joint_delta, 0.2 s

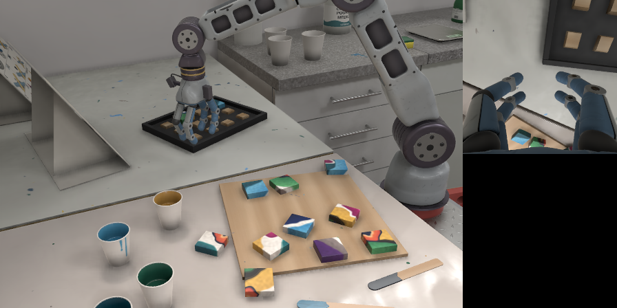R joints 24 23 88 0 68 124, 839 -231 971, 1 -1 -100, -84 -54 0, 52, tips 18 -34 146, 18 34 146, -18 34 147, -18 -34 147. Torso joints 269. Camera 1116 843 1484, -29 -84 -47, -94 34 -5

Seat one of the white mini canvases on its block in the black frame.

R435478534506491541501t500500500i500499500r500500500
